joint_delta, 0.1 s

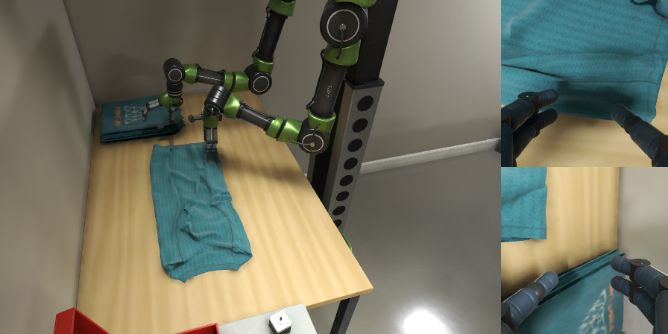R joints -2 9 101 -2 -104 1, 625 -207 932, 71 0 -70, 70 3 71, 55, tips 0 -37 145, 12 36 147, -12 35 146. L joints -31 -1 111 29 -82 121, 433 -35 907, 16 1 -99, 1 -100 -1, 55, tips 0 37 145, 12 -36 146, -12 -36 147. Torso joints 679. Base. Camera 590 1080 1716, -22 -74 -64, -96 28 1

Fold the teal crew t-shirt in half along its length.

R508513487562481589499t500500501i500500501m500500500 L485512486499506515500t500501500i500501500m500500499 B500500500
